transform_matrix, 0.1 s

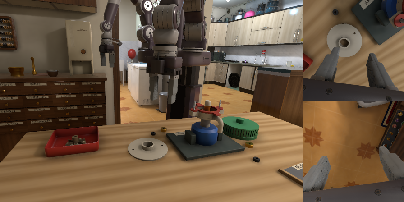R 321 -261 226, 0 0 -100, 0 100 0, 94. L 495 379 175, -1 0 -100, -20 98 0, 54. Base. Camera 870 716 305, -67 -69 -27, -72 69 3
right matrix: -1.000 -0.001 -0.003 0.321 -0.001 1.000 0.000 -0.261 0.003 0.000 -1.000 0.226; gripper: 0.094
left matrix: -0.979 -0.205 -0.012 0.495 -0.205 0.979 0.000 0.379 0.012 0.002 -1.000 0.175; gripper: 0.054
base: 0.000 0.000 0.000

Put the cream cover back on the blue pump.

right matrix: -1.000 -0.001 -0.003 0.321 -0.001 1.000 0.000 -0.260 0.003 0.000 -1.000 0.226
left matrix: -0.979 -0.205 -0.002 0.523 -0.205 0.979 -0.002 0.363 0.002 -0.002 -1.000 0.130
